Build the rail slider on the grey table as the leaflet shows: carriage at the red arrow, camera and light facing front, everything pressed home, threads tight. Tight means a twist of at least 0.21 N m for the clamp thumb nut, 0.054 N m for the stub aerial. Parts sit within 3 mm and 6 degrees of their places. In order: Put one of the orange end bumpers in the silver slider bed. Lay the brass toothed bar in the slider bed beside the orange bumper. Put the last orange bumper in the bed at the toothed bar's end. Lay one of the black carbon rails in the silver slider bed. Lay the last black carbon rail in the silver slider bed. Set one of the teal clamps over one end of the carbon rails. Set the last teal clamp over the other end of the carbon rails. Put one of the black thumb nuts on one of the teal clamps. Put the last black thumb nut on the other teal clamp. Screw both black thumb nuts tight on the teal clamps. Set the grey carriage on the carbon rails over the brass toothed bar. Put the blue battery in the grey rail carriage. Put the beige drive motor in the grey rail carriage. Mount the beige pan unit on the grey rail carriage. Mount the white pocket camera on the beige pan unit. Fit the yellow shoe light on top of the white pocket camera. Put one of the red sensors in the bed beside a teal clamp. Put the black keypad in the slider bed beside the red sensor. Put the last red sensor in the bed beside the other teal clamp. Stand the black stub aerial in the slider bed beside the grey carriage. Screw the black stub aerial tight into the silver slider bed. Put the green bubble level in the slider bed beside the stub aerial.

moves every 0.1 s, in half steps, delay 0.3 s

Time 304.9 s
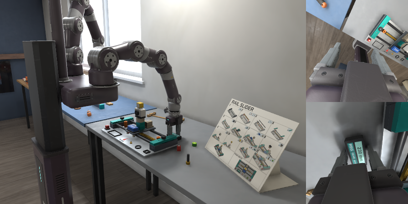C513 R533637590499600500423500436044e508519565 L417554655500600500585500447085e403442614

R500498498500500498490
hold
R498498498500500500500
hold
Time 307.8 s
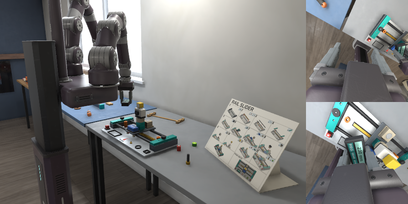C513 R457592608500600500600500504043e454473576 L417554655500600500585500447085e403442614

R480620487500450502500
R493608491502462502500
R499582494502474500500
R499546496
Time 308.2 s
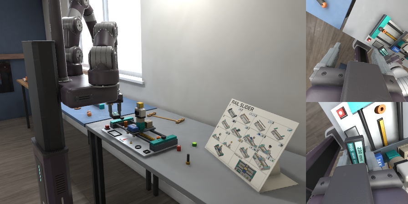C513 R445611602500600499590500544043e447486582 L417554655500600500585500447085e403442614

R499514496502496500500
hold
hold
R500506498
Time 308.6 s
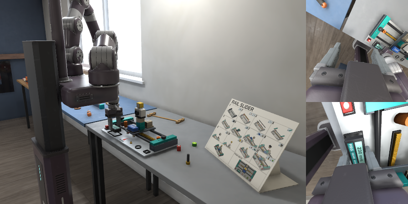C513 R444629601500600499579500561043e446503586 L417554655500600500585500447085e403442614

R499512496
R499510496
R500506498
R500504498
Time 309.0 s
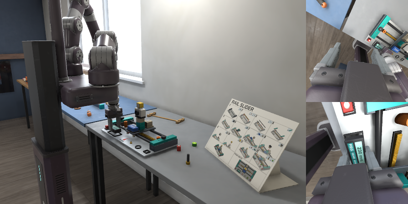C513 R445630601500600499579500562043e446504587 L417554655500600500585500447085e403442614

R500504498
R500504498
R500504498
R500508498
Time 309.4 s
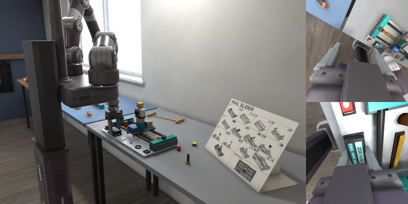C513 R444631601500600500579500562043e446505587 L417554655500600500585500447085e403442614

R500508498
R500504498
hold
R502502498
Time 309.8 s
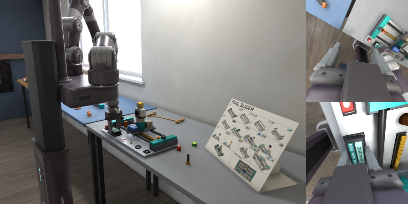C513 R444633601500600499579500562043e446506587 L417554655500600500585500447085e403442614

hold
hold
R502508498
R502512498
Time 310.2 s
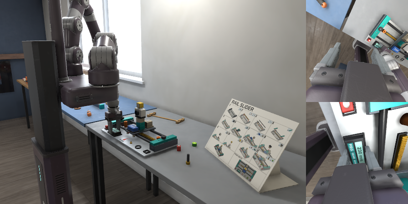C513 R444633601500600499579500562043e446507587 L417554655500600500585500447085e403442614

R502516498
R502520498
R502520500
R502522500
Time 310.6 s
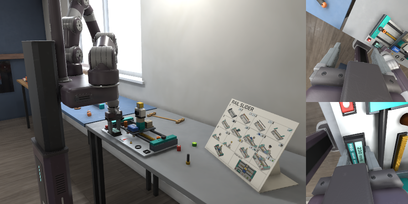C513 R444633601500600500579500562043e446507587 L417553655500600500585500447085e403442614

hold
hold
hold
R502512500
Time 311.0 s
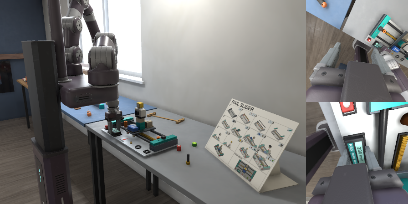C513 R444633601500600499579500562043e446507587 L416553655500600500585500447085e403442614

R502502500
R502498500
R502496500
R502494500
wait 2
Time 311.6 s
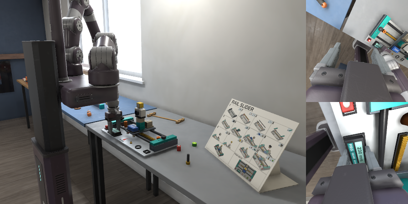C513 R444633601500600499579500562043e446507587 L417554656500600500585500447085e403442614

hold
hold
R502496500500500500518
R502500500
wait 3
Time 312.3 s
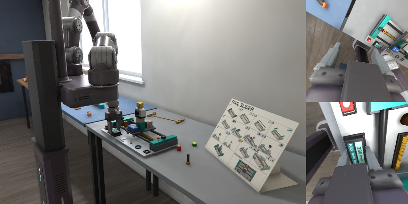C513 R444633601500600499579500562060e446507587 L417553655500600500585500447085e403442614

hold
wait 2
R499470496
R501438496500500500473
R512412486500504500500
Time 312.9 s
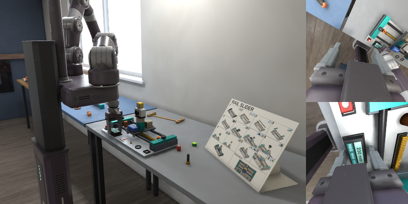C513 R444633601500600499579500562061e446507587 L417554655500600500585500447085e403442614

R526402468500508500500
R549416443500514500500
R568442422498520500500
R579468412498524500500e569460487 Le500502500
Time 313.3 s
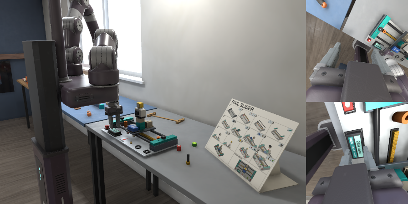C513 R445622600500600499579500561034e447496585 L417554655500600500585500447085e403442614

R583486410500528500500e582480491 Le500504500
R586496409500530500500
R591498413500530498500
R598498418498522498500
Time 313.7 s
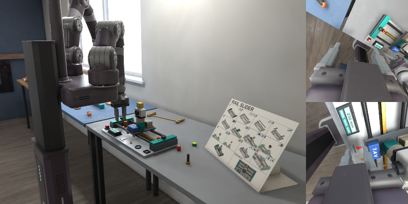C513 R458609586500600500587500549034e458481579 L417554655500600500585500447085e403442614

R603498425498514498500
R608500435498514498500
R611500442499518496500
R615498454499524496500
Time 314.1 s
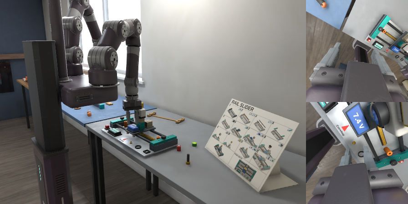C513 R480608566499600500595501530034e487481569 L417554655500600500585500447085e403442614

R616498462500528498500
R599502472500526498500
R582504481498520498500
R577504487500516498500e543510476 Le500502500
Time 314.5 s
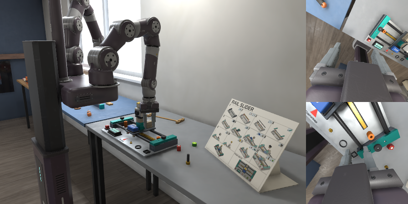C513 R504608555499600500599501516034e506480552 L417554655500600500585500447085e403442613

R585516484500516498500e551524473 Le500502500
R596536479500516498500
R580552481500512498500
R551558487502508498500
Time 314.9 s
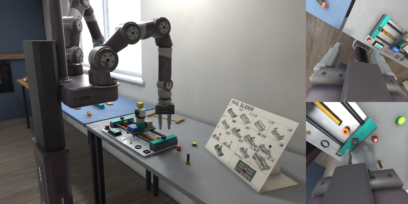C513 R520609552499600500600501503034e513482547 L417553655500600500585500447085e403442613

R524542495
hold
R500500500500500498500
hold
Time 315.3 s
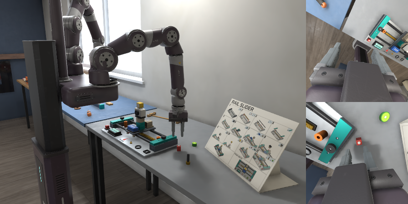C513 R535620548499600500600501494034e522494542 L417553655500600500585500447085e403442613

hold
R500532500500498500500
R498564500500496500500
R498570500
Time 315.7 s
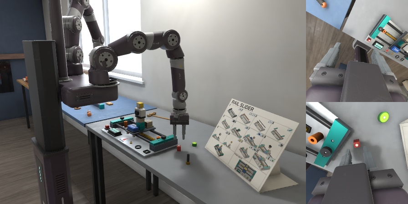C513 R536622548500600500600500493034e522496542 L417554655500600500585500447085e403442613

R500558500
R500532498
R498510498
hold
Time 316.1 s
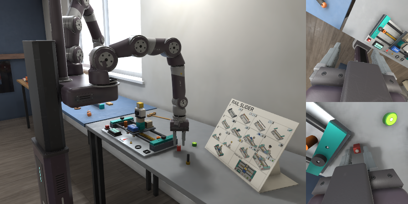C513 R536632549499600500600501495034e524506543 L417553655500600500585500447085e403442613

R498498498500500500466
hold
hold
hold
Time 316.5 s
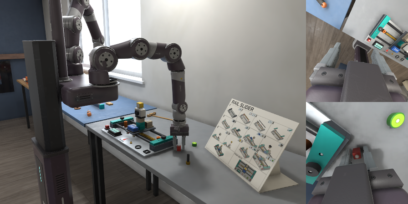C513 R536637548500600500600500495034e524510543 L417553655500600500585500447085e403442613

hold
hold
R498470498500502500500
R495440497500504500500
R488416484500512500500
